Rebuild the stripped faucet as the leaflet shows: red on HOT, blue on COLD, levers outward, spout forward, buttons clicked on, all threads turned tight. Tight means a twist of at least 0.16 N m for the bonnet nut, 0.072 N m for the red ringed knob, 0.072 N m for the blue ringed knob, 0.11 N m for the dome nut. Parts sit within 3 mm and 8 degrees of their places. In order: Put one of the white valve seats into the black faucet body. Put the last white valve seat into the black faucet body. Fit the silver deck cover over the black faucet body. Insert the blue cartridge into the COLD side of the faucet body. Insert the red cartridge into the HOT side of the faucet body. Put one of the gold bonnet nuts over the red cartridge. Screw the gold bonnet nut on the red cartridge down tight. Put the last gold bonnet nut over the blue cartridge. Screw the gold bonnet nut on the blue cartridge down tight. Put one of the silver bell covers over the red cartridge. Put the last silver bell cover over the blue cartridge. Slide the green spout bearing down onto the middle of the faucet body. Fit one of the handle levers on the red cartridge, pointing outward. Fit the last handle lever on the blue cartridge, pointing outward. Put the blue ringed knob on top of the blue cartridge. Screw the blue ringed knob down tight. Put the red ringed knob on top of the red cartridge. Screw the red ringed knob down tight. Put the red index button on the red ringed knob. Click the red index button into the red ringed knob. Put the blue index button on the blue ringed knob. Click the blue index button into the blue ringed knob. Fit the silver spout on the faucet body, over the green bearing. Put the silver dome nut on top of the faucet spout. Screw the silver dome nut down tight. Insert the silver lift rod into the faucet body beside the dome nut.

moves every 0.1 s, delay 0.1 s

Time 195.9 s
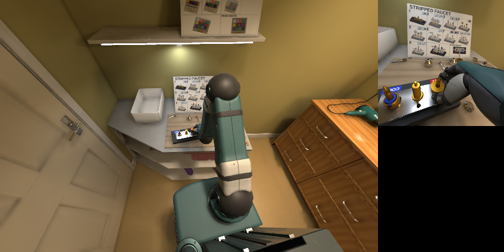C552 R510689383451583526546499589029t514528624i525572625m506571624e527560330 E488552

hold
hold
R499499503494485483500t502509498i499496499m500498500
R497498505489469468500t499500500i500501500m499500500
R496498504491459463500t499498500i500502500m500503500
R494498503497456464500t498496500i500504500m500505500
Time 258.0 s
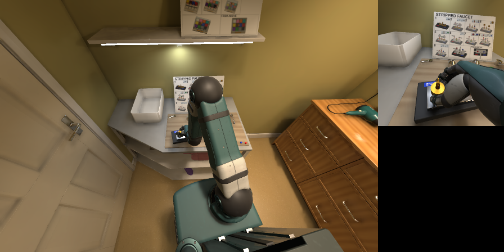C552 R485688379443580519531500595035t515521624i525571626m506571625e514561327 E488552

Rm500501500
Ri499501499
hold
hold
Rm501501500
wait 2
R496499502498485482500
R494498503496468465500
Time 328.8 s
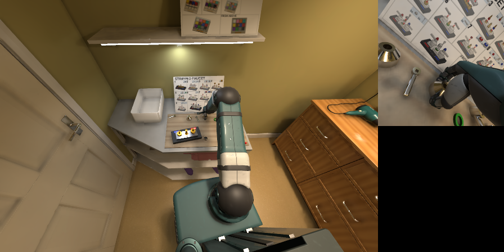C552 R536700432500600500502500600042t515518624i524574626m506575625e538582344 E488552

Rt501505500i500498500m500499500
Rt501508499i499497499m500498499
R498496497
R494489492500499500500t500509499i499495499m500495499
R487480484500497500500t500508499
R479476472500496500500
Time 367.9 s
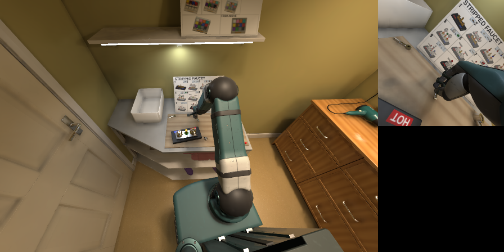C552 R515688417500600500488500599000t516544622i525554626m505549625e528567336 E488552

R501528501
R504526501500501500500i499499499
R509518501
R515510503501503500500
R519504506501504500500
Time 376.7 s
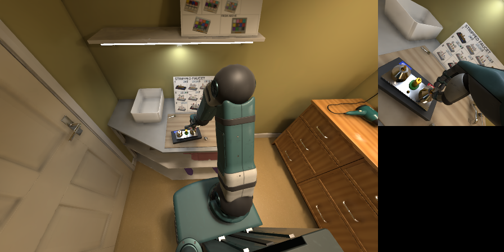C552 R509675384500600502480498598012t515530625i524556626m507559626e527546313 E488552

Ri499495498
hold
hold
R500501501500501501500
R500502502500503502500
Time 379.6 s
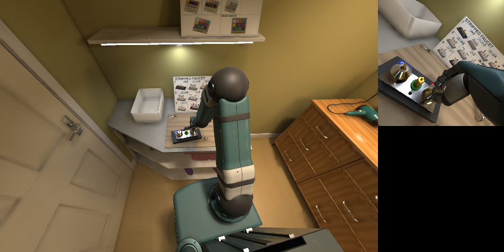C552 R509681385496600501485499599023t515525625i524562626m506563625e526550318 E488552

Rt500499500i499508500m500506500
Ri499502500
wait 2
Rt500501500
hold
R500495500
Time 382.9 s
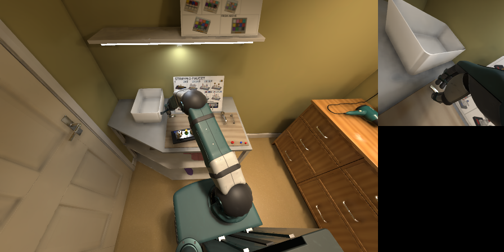C552 R462687425500600500459500591018t515531625i524563625m506563625e505580337 E488552

Rt500505500i500495500m500495500
Rt500505500i500495500m500495500
Rt500505500i500495500m500495500
Rt500505500i500494500m500495500
Rt500505500i500494500m500495500
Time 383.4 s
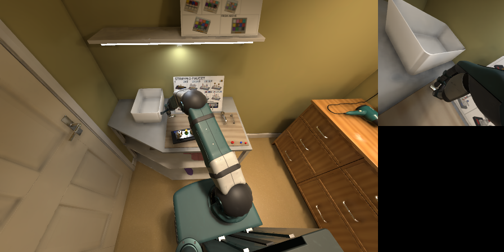C552 R462687425500600500459500591003t516538625i524555626m506555626e505580337 E488552

Rt500505500i500495500m500495500
Rt500503499i500497499m500498499
R500505500t500508497i499495498m500496498
R500514500t501512495i498494497m500494497
R500522500t500505499i499497499m500498499
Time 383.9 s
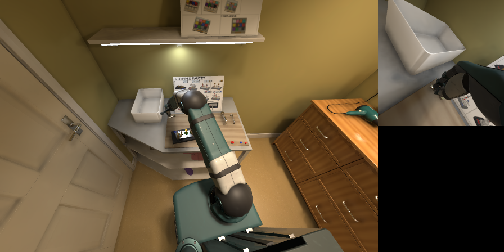C552 R462690425500600500459500591000t515543624i524550625m506550625e505582338 E488552

R501527500501499500500t500503500i499498500
R498526501
R493519504500499500500
R489509508500499500500t500503499i500498499m500498500
R490499511
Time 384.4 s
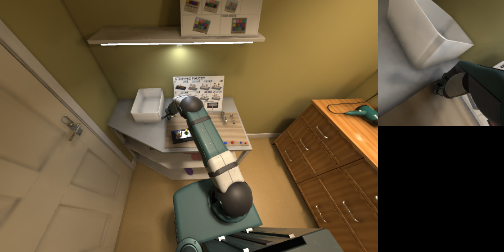C552 R460700426500600500458500591000t515542625i523551626m506551625e503589340 E488552

R498492512
R509485512500502500500
R520482512500504500500t501504499m500499499
R526481514500505500500i500501500
R525485513500505500500
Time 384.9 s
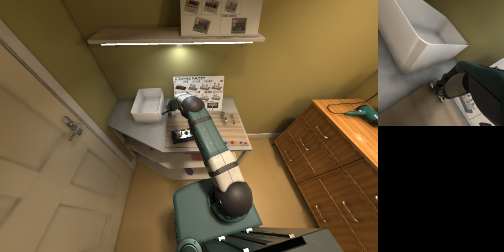C552 R463694432500600500461500592000t515541625i523548625m506550625e505590341 E488552

R520488511t500504499
R513493507500502500500
R506497503
hold
Rt500503499i501502500
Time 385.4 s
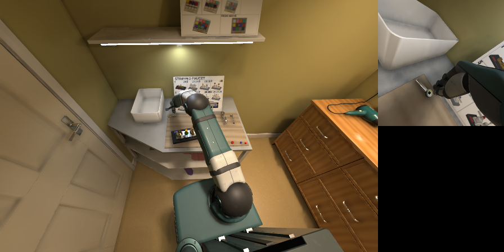C552 R471690436500600500465500594000t515541625i523549625m507550625e509588342 E488552

hold
hold
Rm500499500
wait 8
Rt500503499
hold
hold
hold
hold
hold
Rt500498499i502508501m500505500
Rt500488500i502515501m500514500
Rt500482500i501521501m501519500
Rt500484500i500514499m500516500
Ri499511499
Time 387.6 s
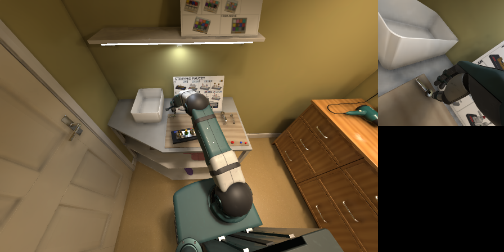C552 R471690436500600500465500594022t515528625i525564626m507566625e509588342 E488552

Rm499503500
Rt501499500
hold
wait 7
R500501500
R500506499
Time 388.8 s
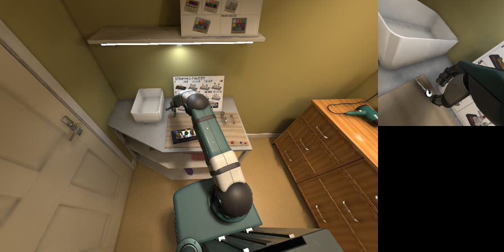C552 R471690436500600500465500594034t515522624i524571626m506571625e509588342 E488552

R500513499501500500500
R500519499
R500520499
R500517499
R499512500501500501500
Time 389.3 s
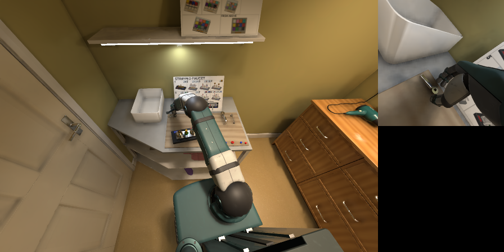C552 R471699436500600501465499594034t515522624i524571626m506571625e508593344 E488552

R500507500
hold
R500501500500500500500
hold
Rt499501500
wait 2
Rt500506500i500494500m500495500
hold
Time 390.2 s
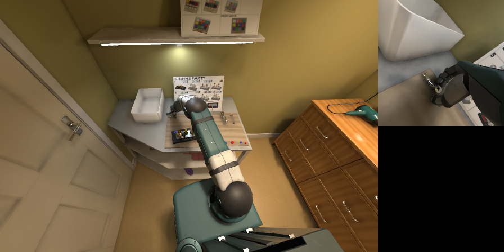C552 R470700436500600501465499594034t515522625i524571626m506571625e508594344 E488552

Ri500494500m500495500
Rt500506500i500494500m500495500
Ri500494500m500495500
Rt500506500i500494500m500495500
Rt500507500i500494500m500495500
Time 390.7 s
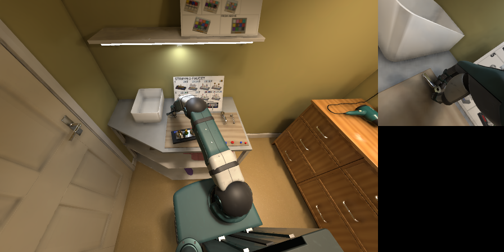C552 R470700436500600501465499594018t515529625i524561626m506562625e508594344 E488552

Rt500505500i500499500m500495500
Rt500502499m500495500
Rt500507498i499495499m500499499
Rt501512497i499492498m500498498
Rt501517495i498491497m500496497
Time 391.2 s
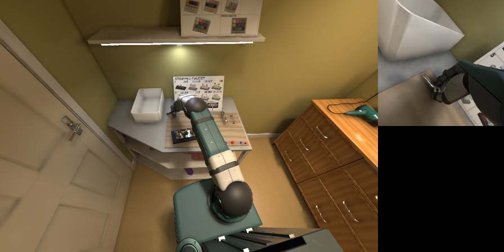C552 R470700436500600501465499594014t515529625i524559626m506558626e508594344 E488552

R501498498t502518495i498491497m500494497
R502491493
R504483483
R506478470500499500500
R507477461
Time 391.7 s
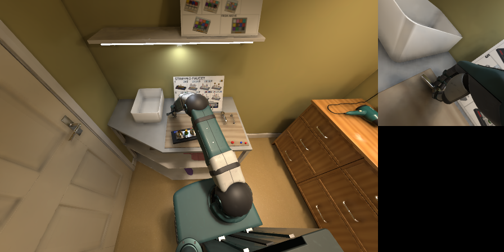C552 R472694429499600502465498594012t515531625i525559626m507558625e509584340 E488552

R508477457500498500500
R509477456
R510477456
R511478456499499500500
R511477456499498499500
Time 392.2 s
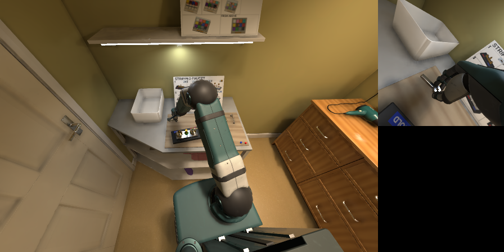C552 R477682406499600503463497593012t515531625i525559626m507558625e512562328 E488552

R511477456
R511478457499499500500
R511482458499499500500
R511486460
R509496469
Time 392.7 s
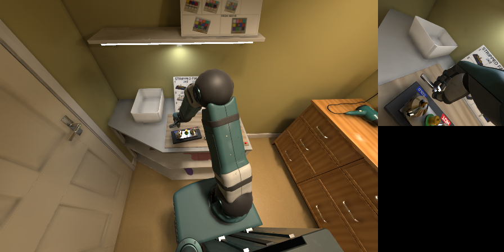C552 R483672384499600502461498592012t515531625i525559626m507558625e517547312 E488552

R505507483
R502511494
hold
hold
hold
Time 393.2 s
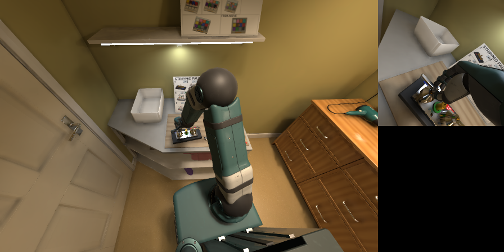C552 R484675379499600502461498592012t515531625i525559626m507558625e517547312 E488552

hold
hold
hold
R500501501499501500500
R500502502499502501500
R501502503499503501500
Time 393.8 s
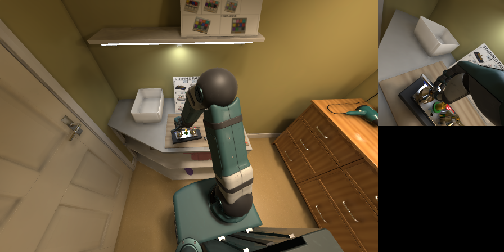C552 R484675379499600501461499592012t515531625i525559626m507558625e517547312 E488552

R501503503499503502500t504516495i498490496
R500505502
R500507501
R500505501
hold
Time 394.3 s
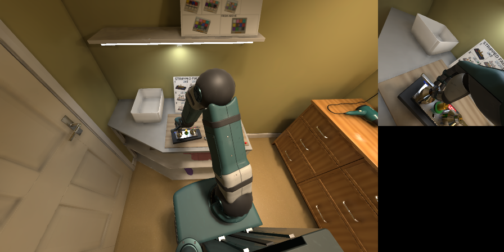C552 R484677380497600500464499593012t516532625i525559626m507558625e517549314 E488552

R500500500
hold
hold
R500503500
R501506500500499499500
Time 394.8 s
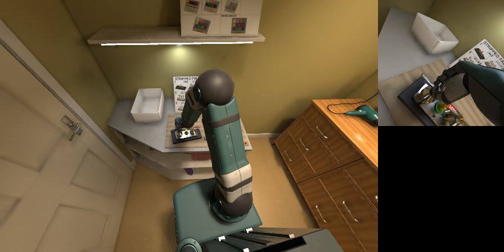C552 R484678380497600500464499593012t516532625i525559626m507558625e516549315 E488552

R501507500
R500508500
R500507500500500500500
Rt502516495m499497499
R501505499
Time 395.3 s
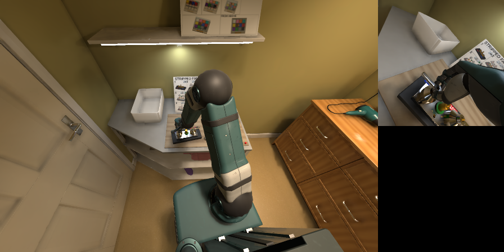C552 R484679381498600501464499593012t516531625i525559626m506557624e516550316 E488552

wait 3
R501503499
R501502499
hold
R501504498
R501506498
